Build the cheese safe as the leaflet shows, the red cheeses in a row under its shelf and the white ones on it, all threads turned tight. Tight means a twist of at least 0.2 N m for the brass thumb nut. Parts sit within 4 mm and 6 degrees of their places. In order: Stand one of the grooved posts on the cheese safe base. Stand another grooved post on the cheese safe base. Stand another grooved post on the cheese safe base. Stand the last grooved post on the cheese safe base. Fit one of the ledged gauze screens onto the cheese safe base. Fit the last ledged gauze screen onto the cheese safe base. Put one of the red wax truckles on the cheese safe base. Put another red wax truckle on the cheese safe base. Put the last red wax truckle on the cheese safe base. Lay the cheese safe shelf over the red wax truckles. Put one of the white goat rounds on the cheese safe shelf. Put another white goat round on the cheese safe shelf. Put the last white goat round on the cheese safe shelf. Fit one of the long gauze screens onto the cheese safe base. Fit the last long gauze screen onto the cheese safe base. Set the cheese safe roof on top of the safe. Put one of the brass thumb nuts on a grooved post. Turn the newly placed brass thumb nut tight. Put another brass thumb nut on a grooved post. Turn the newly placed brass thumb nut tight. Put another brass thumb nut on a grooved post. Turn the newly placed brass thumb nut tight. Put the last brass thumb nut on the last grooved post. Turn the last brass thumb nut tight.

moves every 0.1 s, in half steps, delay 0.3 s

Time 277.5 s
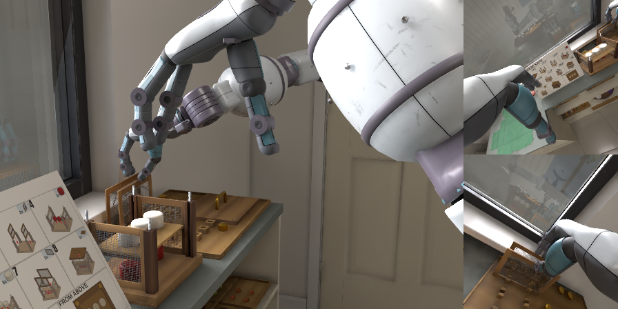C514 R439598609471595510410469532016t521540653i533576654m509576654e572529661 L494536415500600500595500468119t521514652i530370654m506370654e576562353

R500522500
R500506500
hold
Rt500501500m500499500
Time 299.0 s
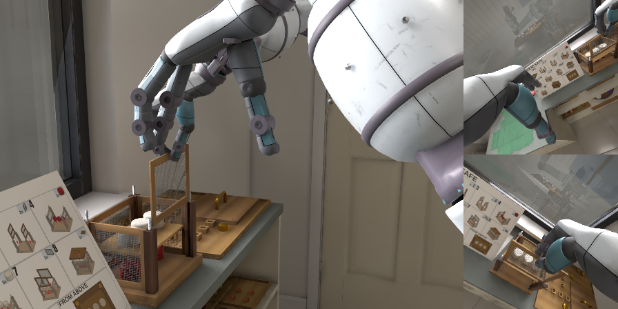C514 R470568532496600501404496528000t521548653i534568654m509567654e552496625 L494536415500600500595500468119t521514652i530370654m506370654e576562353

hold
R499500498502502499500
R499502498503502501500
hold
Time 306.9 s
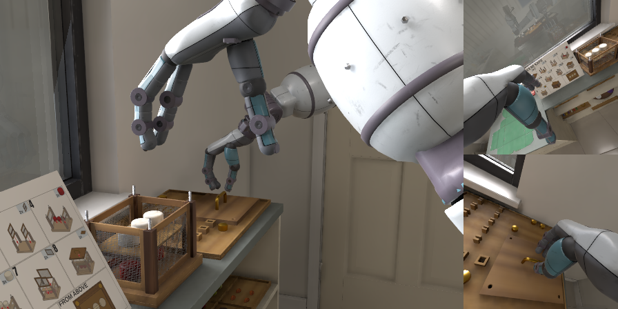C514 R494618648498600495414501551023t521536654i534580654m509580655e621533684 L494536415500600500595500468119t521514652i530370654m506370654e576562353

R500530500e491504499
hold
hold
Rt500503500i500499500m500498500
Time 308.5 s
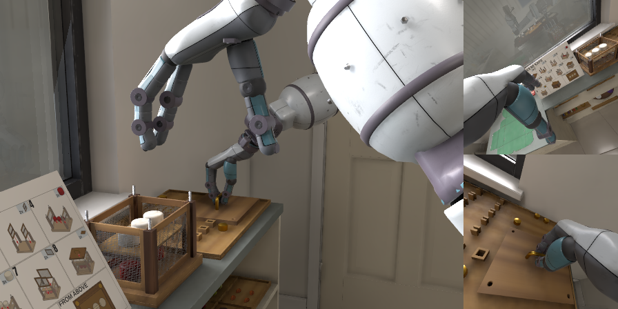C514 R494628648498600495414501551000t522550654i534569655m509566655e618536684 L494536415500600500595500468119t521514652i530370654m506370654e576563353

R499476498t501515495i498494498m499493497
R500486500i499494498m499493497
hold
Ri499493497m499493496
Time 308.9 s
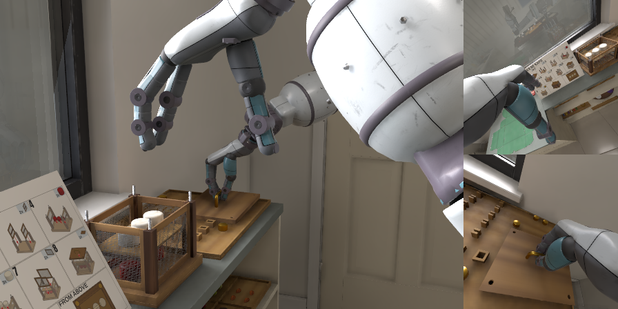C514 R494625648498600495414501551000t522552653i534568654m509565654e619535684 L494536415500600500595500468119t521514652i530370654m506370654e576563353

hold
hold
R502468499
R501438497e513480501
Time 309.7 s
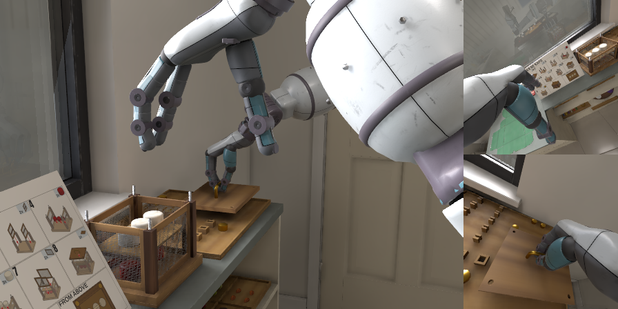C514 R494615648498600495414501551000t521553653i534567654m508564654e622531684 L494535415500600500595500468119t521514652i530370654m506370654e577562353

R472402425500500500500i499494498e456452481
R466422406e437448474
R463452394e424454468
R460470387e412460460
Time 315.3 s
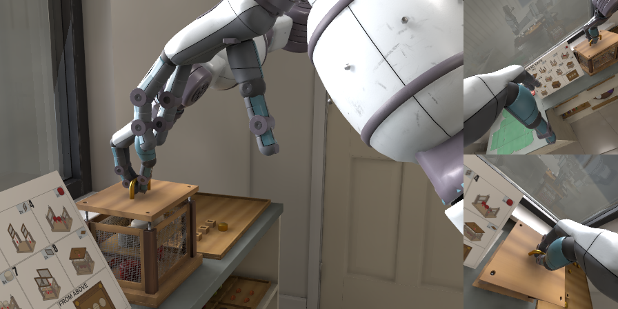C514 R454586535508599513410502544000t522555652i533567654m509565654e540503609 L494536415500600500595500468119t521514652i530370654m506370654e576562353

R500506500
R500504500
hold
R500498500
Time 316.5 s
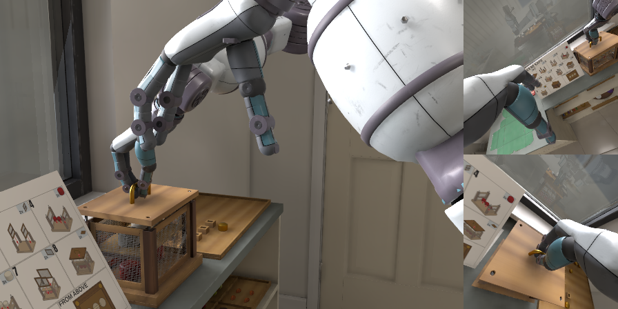C514 R454588535508599513410502544000t522555652i533567654m509565654e540505609 L494536415500600500595500468119t521514652i530370654m506370654e576562353

R500502500t500499500i500501500m500501500
Rt500499500
Rt500494500i500505501m500505500
Rt500490501i500509501m500508500
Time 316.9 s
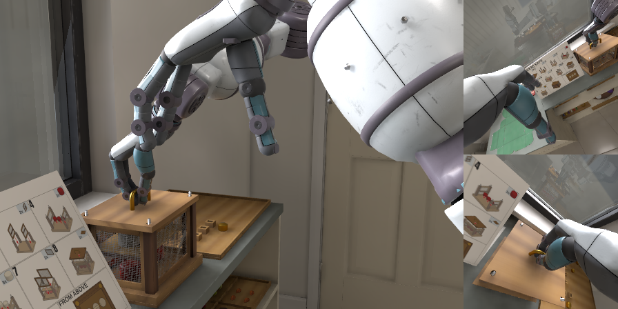C514 R454592535511599512410504543000t522554653i533567654m509565654e539507609 L494536415500600500595500468119t521514652i530370654m506370654e576562353

Rt499487500i500512500m500511500
Rt500487500i500512500m500511500
Rt500491500i500507500m500507500
Ri500502500
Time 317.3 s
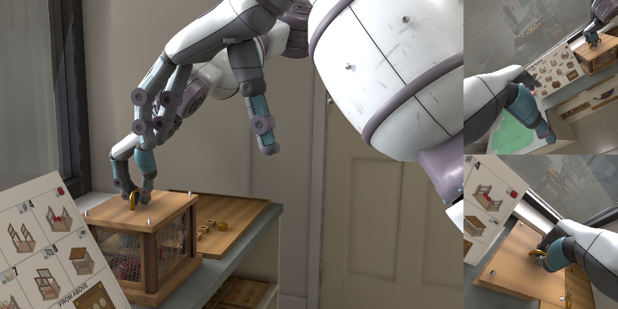C514 R454592535510599513410504543005t522547653i533574655m509571654e539507608 L494536415500600500595500468119t521514652i530370654m506370654e576562353

hold
Ri500498500
hold
hold
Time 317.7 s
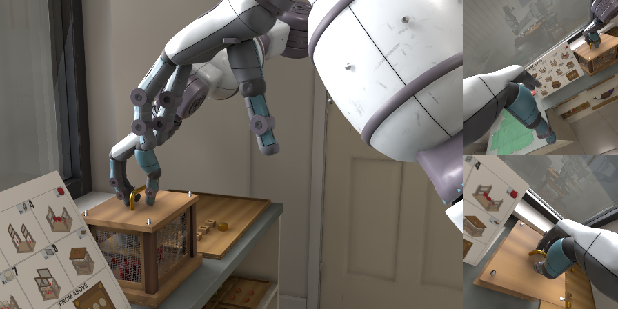C514 R454592535510599513410504543024t522537653i533583654m509580654e539507608 L494536415500600500595500468119t521514652i530370654m506370654e576562353

R500478500e506484498
R501456502e510472498
R500444511
R501448530500498500500
R502464568498498501500
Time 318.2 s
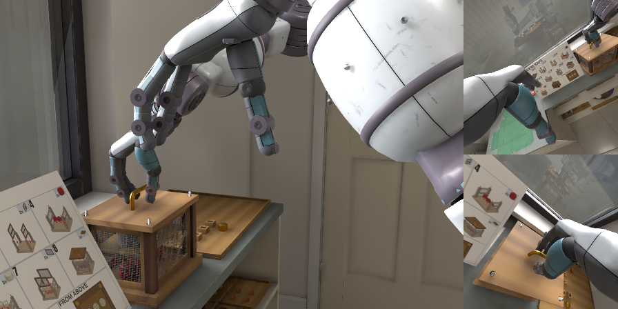C514 R454589535510599513410504543024t522536653i533581654m509580654e539506608 L494536415500600500595500468119t521514652i530370654m506370654e576562353

R504480606498496501500t500499500m500501500e545492585
R504490628496496502500e555498598
R504494632496496502500i500501500e560506599
R505498630496494500500e560514594
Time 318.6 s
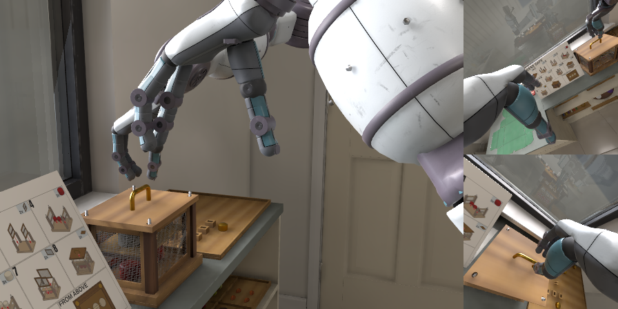C514 R455579548510599512409504541024t522536653i533581654m509580654e546501620 L494536415500600500595500468119t521514652i530370654m506370654e576562353

R505498628496494500500t500499500m500501500e563518591
R505498628496494502500e565520586
R505502630496494502500t500499500e568524582
R503502630494494502500e567524574
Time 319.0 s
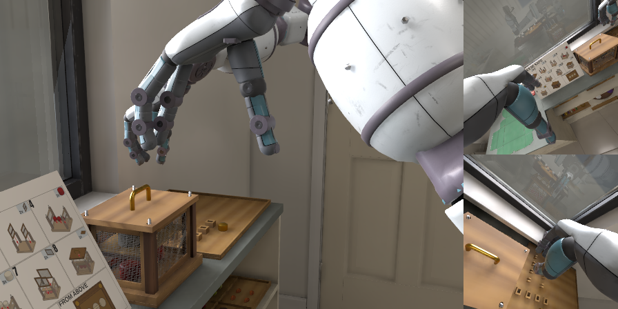C514 R455578573509599510408504538026t521535653i533581654m509581654e556503635 L494536415500600500595500468119t521514652i530370654m506370654e576563353

R503506630494494502500t500499500i500501500m500501500e567526568
R505516628496494502500e562532561
R505528623496494502500t500499500i500501500e558540556
R502552611496494502500e547546548
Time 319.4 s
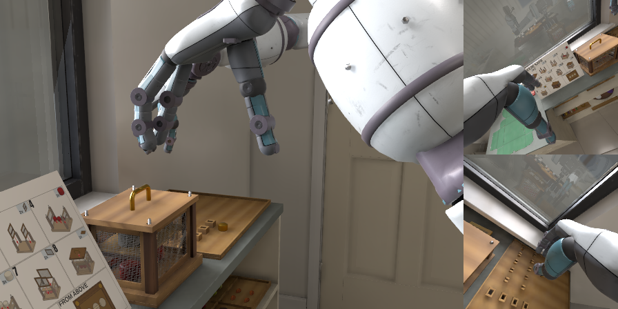C514 R456579604507600506406505533027t521534653i533582654m509582654e574509656 L494536415500600500595500468119t521514652i530370654m506370654e576563353

R501578599496494502500t500499500i500501500m500501500e537550539
R502600575496494502500e525556531
R501614551496496502500t500499500i500501500m500501500e514560523
R501622528496496502500e501556513
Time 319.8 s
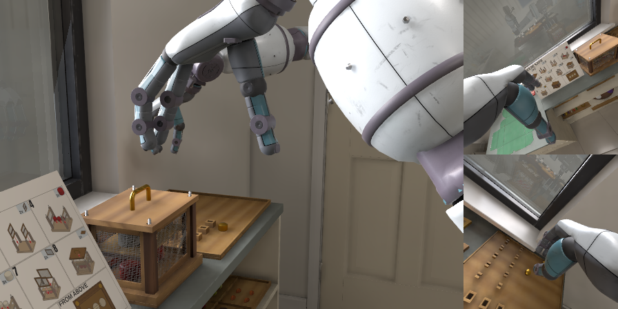C514 R457590628506600503404505528029t521533653i533583654m509583654e584518667 L494536415500600500595500468119t521514652i530370654m506370654e576562353

R499622513497496503500e493550505
R500604504
R500574500499498503500
R502542499498498501500
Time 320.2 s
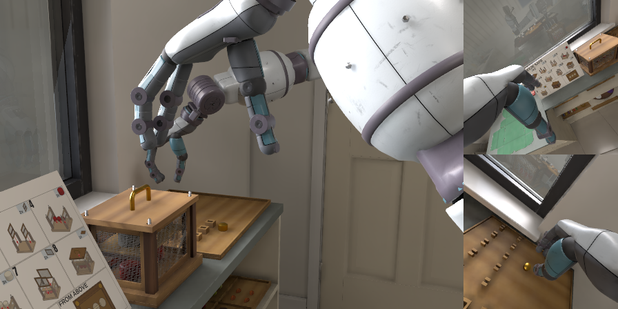C514 R457615636505600501403505525031t521532653i533584654m509584654e585530670 L494536415500600500595500468119t521514652i530370654m506370654e576562353

R502516499
R500500500
hold
hold
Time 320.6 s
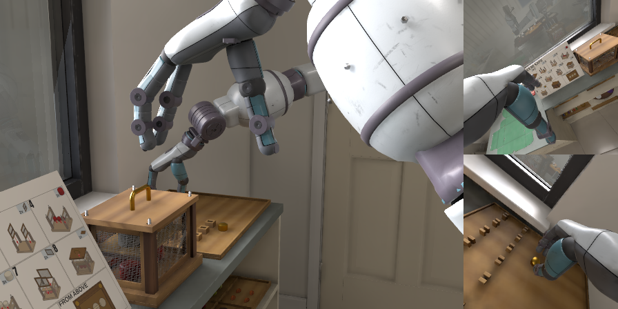C514 R457626636505600500403505524031t521532653i533584654m509584654e584536670 L494536415500600500595500468119t521514652i530370654m506370654e576562353

hold
R500512500
R500524500
R500532500
R500530500e495510498
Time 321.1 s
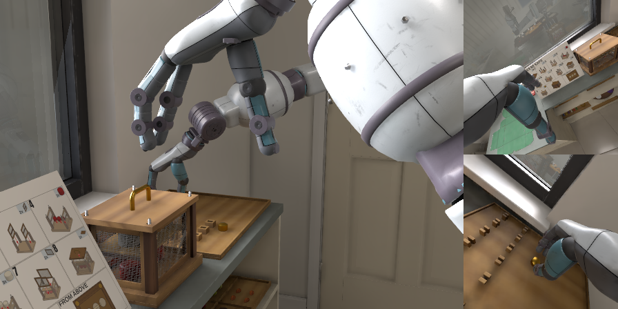C514 R457627636505600500403505524031t521532653i533584654m509584654e584536670 L494536415500600500595500468119t521514652i530370654m506370654e576562353

R500520500e497504499
Re500502500
hold
Rt500502500i500499500m500498500
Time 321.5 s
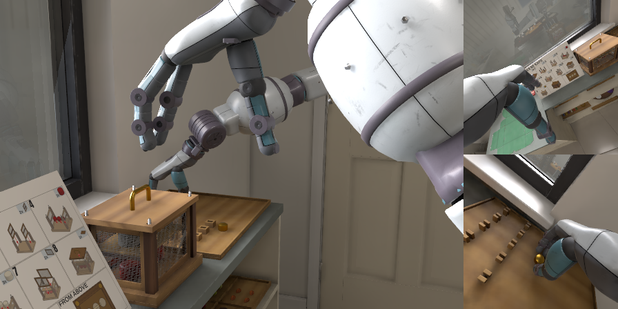C514 R457633636505600500403505524031t521532653i533583654m509584654e583539670 L494536415500600500595500468119t521514652i530370654m506370654e576562353

Rt500505500i500496500m500495500
R500500500t500505500
Rt500505500i500496500m500495500
Rt500504500i500496500m500495500
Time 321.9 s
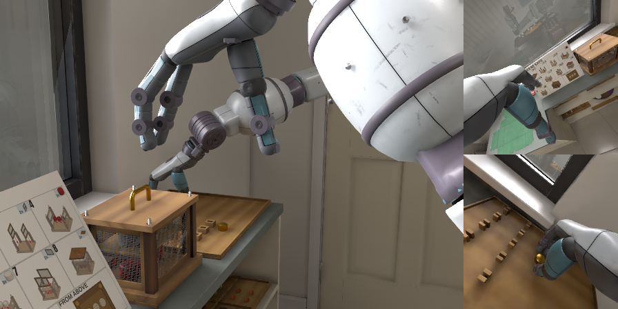C514 R457633636505600500403505524029t521533653i533583654m509583654e583539670 L494536415500600500595500468119t521514652i530370654m506370654e576562353

Rt500504500i500496500m500495500
Rt500499500i500495500m500500499
Rt500503499i500499500m500499499
Rt501507498i500499499m500497498
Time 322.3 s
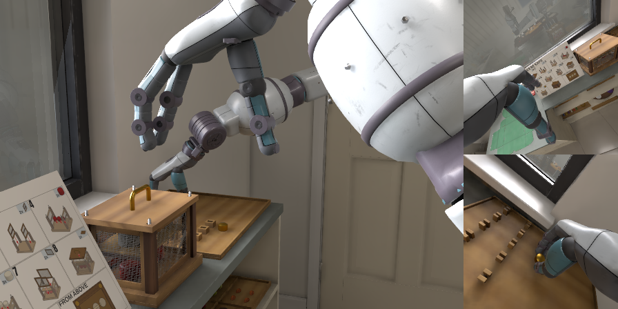C514 R458633636505600500403505524019t521538654i534578655m509577655e583539670 L494536415500600500595500468119t521514652i530370654m506370654e576562353

Rt501511497i499499499m500496499
Rt501508498
R500496500
R500490500i500497499
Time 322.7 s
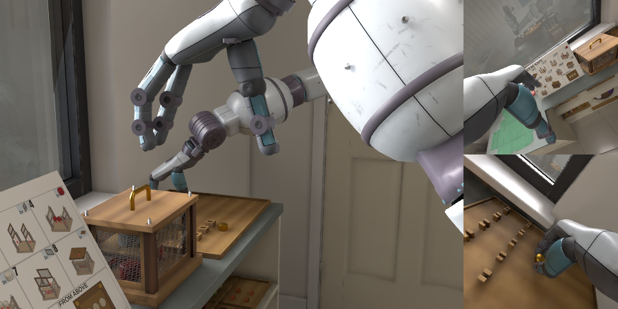C514 R458633636505600500403505524019t521538653i534577655m509577654e583539670 L494536415500600500595500468119t521514652i530370654m506370654e576562353

R500482500
R500480500
R500486500
R500494500
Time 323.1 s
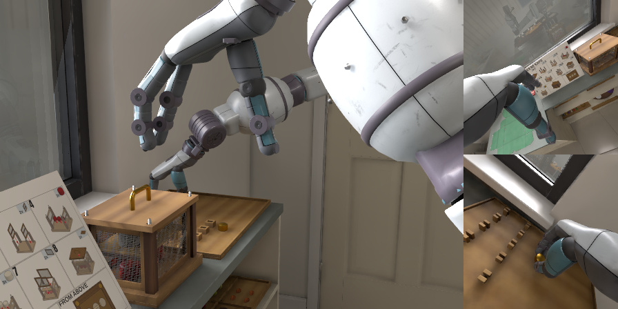C514 R457631636505600500403505524018t521539653i534578654m509577655e583539670 L494536415500600500595500468119t521514652i530370654m506370654e576562353

Rt501508498i499496499m499495498
Rt501509498
hold
hold
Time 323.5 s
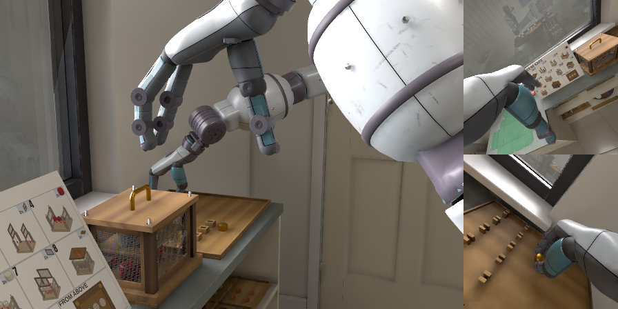C514 R457629636505600500403505524018t521539653i534577654m509577654e584538670 L494536415500600500595500468119t521514652i530370654m506370654e576562353

R502470499e504478500
R502436499
R498402496
R498388490500498500500e511454500
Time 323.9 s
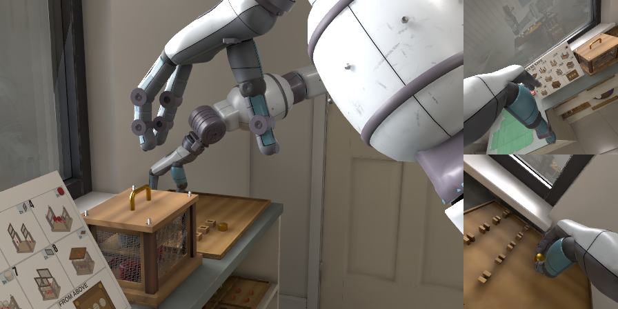C514 R458627636505600500403505524017t522539653i533578654m509577654e584536670 L494536415500600500595500468119t521514652i530370654m506370654e576562353

R494378474e501446491
R488382455500496500500e489446483
R484402429e474452474
R476412410500496500500e462454466
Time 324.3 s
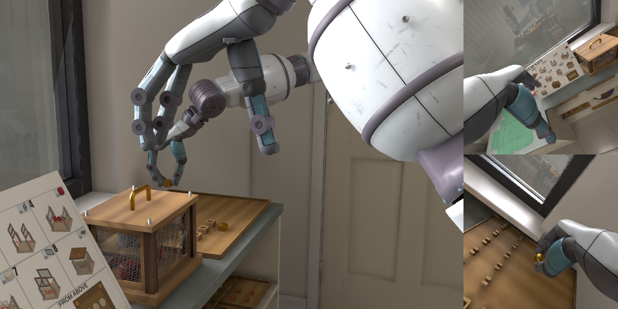C514 R457604633504600500403504523017t522539653i533578654m509577654e586526670 L494536415500600500595500468119t521514652i530370654m506370654e576562353

R473442392e448464457
R471466382501498497500e438472448
R469484377500496500500e434478443
R468492375500496500500e435484440
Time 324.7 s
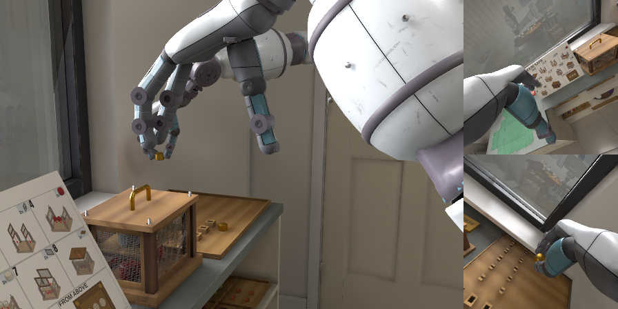C514 R453587618504600500402504520017t522539653i533578654m509577654e582519665 L494536415500600500595500468119t521514652i530370654m506370654e576562353

R468496375500496500500t500509498e433490437
R470500374e433490430
R471500376500496500500e436490427
R470502374e436496422
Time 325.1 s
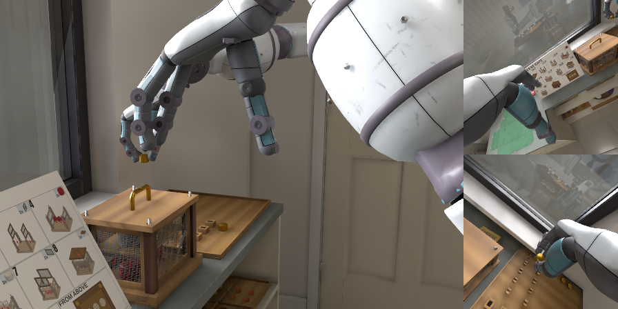C514 R446583588505600500402505518017t522539653i533578654m509577654e564513650 L494536415500600499595500468119t521514652i530370654m506370654e576562353

R468500375499496503500e439496419
R469500377e441496414
R469500377500498500500e443500409
R470502374500498500500e446504403
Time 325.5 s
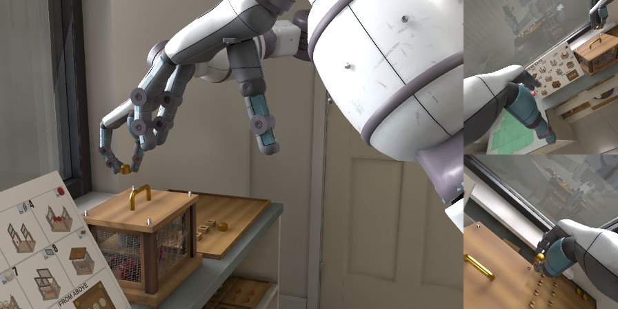C514 R439584561505600500401505515017t521539653i533578654m509577654e550512633 L494536415500600499595500468119t521514652i530370654m506370654e576562353

R471506376e452506403
R473510386501498502500e458510407
R478518414e469516430
R487528447499498503500e480516456
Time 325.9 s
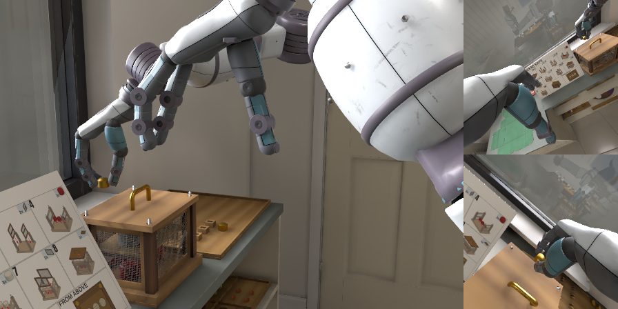C514 R433584534505600500401505514017t521539653i533578654m509577654e538512612 L494536415500600499595500468119t521514652i530370654m506370654e576562353

R494522479e491512484
R498508496
R500498500
hold
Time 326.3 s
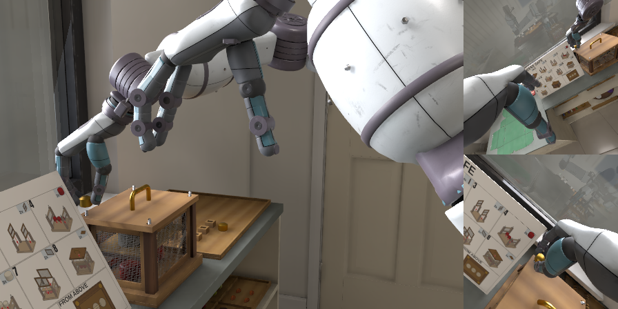C514 R430589521505600501401504513017t521539653i533578654m509577654e534515601 L494536415500600500595500468119t521514652i530370654m506370654e576562353

hold
hold
R502500499
R504502498t499508498i499495499m500496499
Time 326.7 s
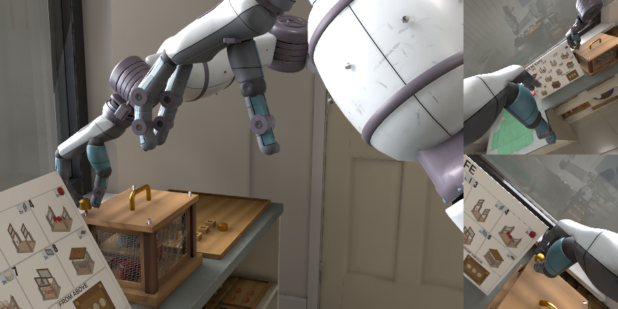C514 R430589521504600500401504513017t521539653i533578654m509577654e533516601 L494536415500600500595500468119t521514652i530370654m506370654e576562353

R504504498
R502504499
R500506500
R500508500
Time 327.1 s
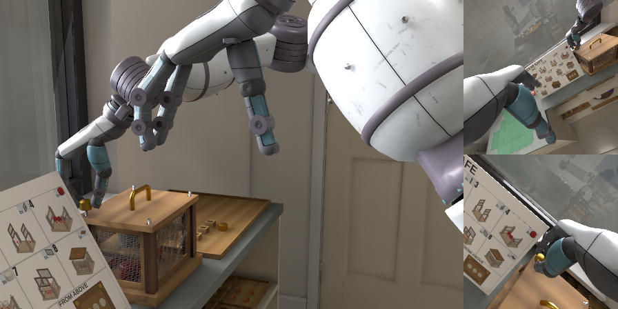C514 R430589521504600500401504513017t521539653i533577654m509577655e533516601 L494536415500600500595500468119t521514652i530370654m506370654e576562353

R500508500
R500510500500502500500
R500508500500516500500
R498504501499536498500
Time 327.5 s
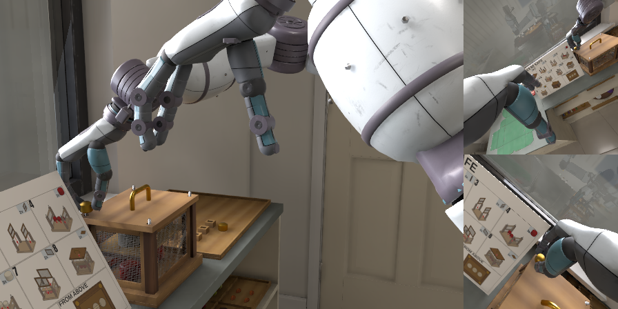C514 R430591521504600500401504513017t520539653i533577655m509577655e533516601 L494536415500600500595500468119t521514652i530370654m506370654e576562353

R498504501499558498500e488488444
R498502501502574499500t502509498e482504430
R498502496503588501500e472554425
R498502496502596499500e466598417 Le500502500
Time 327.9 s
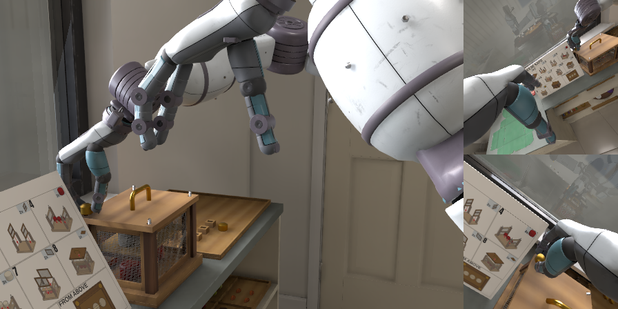C514 R430592521504600498407505537017t519539653i533577654m509577655e532516595 L494536415500600500595500468119t521514652i530370654m506370654e576562353

R498502501502590499500e472590410
R501504502502578499500
R502502499504558498500
R502502499504538498500
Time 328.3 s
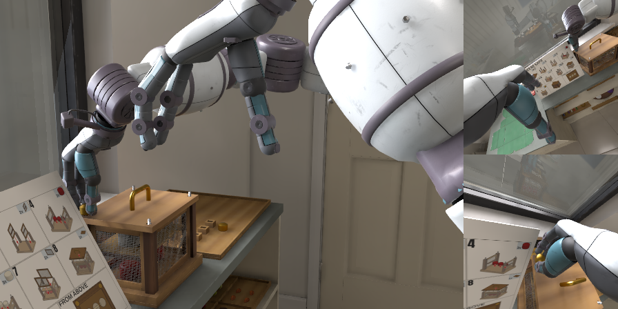C514 R430592520503600496442505582017t519539653i533577654m509577655e527526584 L494536415500600500595500468119t521514652i530370654m506370654e576562353

R500502500502520499500
hold
hold
hold
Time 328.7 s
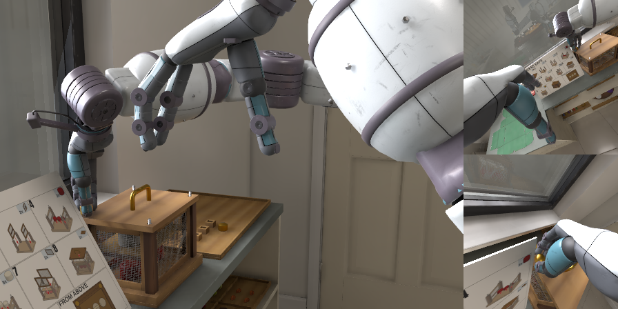C514 R430592521502600497477504597017t520539653i533577654m509577655e525534568 L494536415500600500595500468119t521514652i530370654m506370654e576562353

Rt503509498
Rt502507498i500497499m500497499
Rt501502500i500499500m500499500
R500500500500496500500t499500500i500501500m500501500
R501498502500480500500t500499500
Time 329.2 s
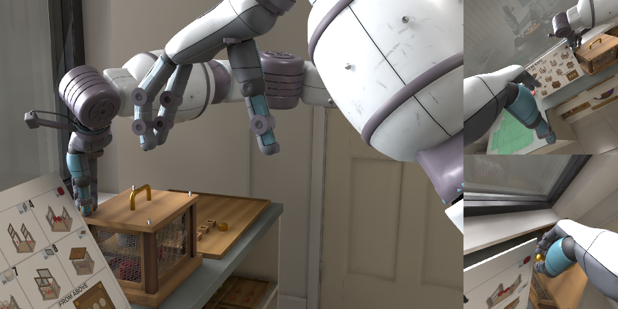C514 R430592521502600497478503597017t520539653i533577654m509577655e525534567 L494536415500600500595500468119t521514652i530370654m506370654e576562353

R500496504500462500500t500499500i500501500m500501500e506482556
R500496504500442500500t500499500i500501500m500501500
R501496502500430500500t500497500i500503500m500504500
R501500502498424501500t500496500i500503500e511512595
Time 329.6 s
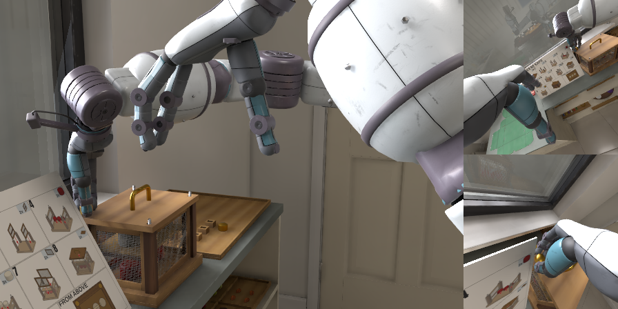C514 R430592521503600497472503596020t520538654i533578655m509578655e525534569 L494536415500600500595500468119t521514652i530370654m506370654e576562353

R499500503498422501500
R499500503498422501500t501499500
R498498501498424501500t501505500i500498500m500497500
R500500500498436501500t501508500i500494500m500494500
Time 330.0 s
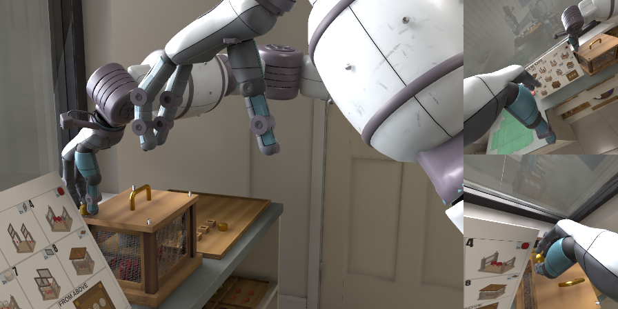C514 R430591521504600499430503572026t520535654i533581655m509581655e527532586 L494536415500600500595500468119t521514652i530370654m506370654e576562353

R500502500497450499500
R500502500497470499500t501501500i500494500m500494500
R498502501498492501500t500503499i500498499m500499499
R498502501498518501500t500507498i499497499m500498499e499490492
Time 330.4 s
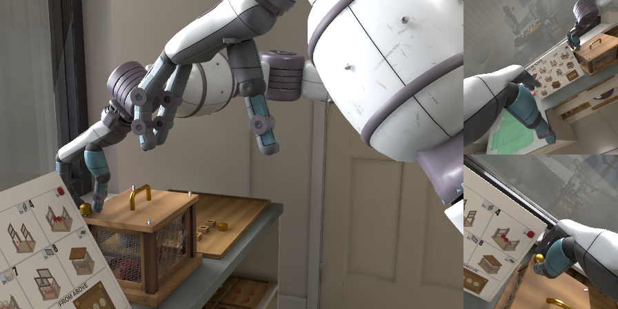C514 R430591521504600501403504526022t521537654i534579655m509579655e530535602 L494536415500600500595500468119t521514652i530370654m506370654e576563353

R500502500498540501500t500512496i499496498m500498498
R499500498500560500500t501512497m500496499
R499500498500572500500i499495498m500496498
R499500498502576499500e483492421
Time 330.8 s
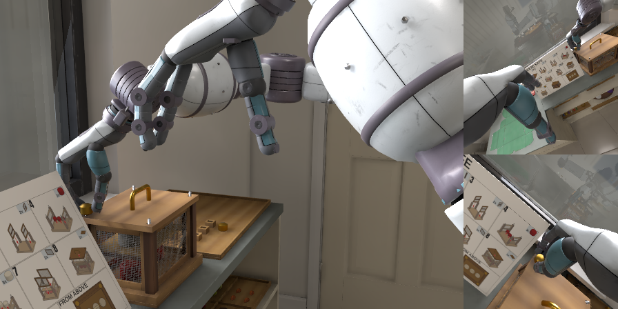C514 R430592522504600500402504518018t521538654i534577655m509576655e531536604 L494536415500600500595500468119t521514652i530370654m506370654e576562353

R500500500502576499500
R499500498502578499500
R499500498502576499500e485506400
R501500497504566498500
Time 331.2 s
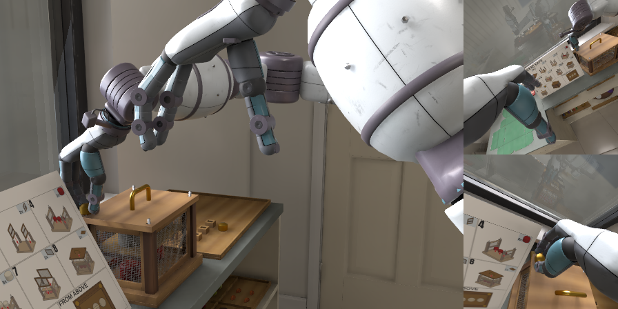C514 R430591521504600497427504568017t520539653i534577654m509577654e527535587 L494536415500600500595500468119t521514652i530370654m506370654e576562353

R502498499504552498500t502508498i499496499m500497499
R500498500502530499500t501503500i500499500m500499500
R501496502503508501500t500499500i500501500m500501500
R501496502501482502500
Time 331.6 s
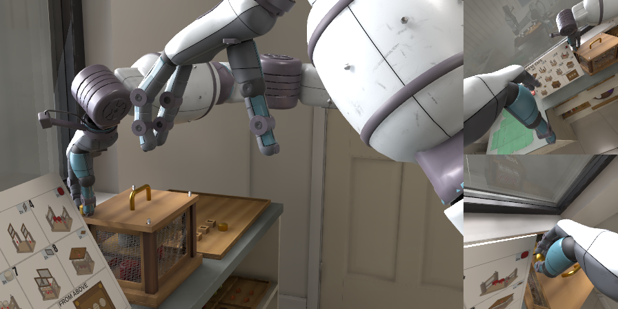C514 R430592521503600497465504594017t520539653i534577654m509577654e525536573 L494536415500600500595500468119t521514652i530370654m506370654e576563353

R501498502500460500500t500499500i500501500m500501500
R499498503500440500500i500501500m500501500e508484577
R498500501500428500500t500497500i500503500m500503500
R501500502497424499500m500503500
